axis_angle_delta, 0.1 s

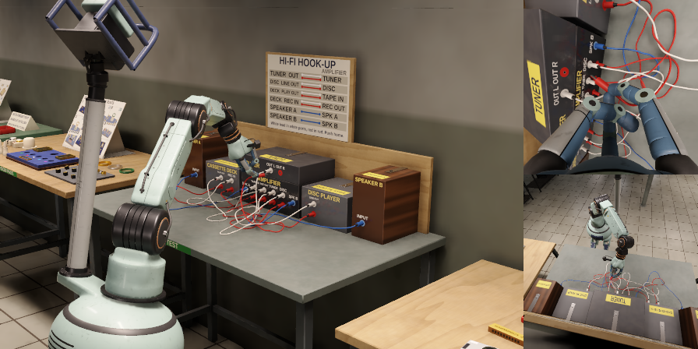R 619 297 169, 47 -20 -86, -80 32 -51, 12, tips 0 28 100, 6 0 144, -7 1 144. Base. Camera -931 -1426 745, 66 72 -24, 74 -68 0

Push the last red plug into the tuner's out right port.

position: 2.3 -0.3 0.2; rotation: -0.09 -0.37 0.92 16.5; gripper: 1.0; thumb: 0.0 0.0 0.0; index: -1.2 -0.1 -0.6; middle: 1.3 -0.2 -0.7
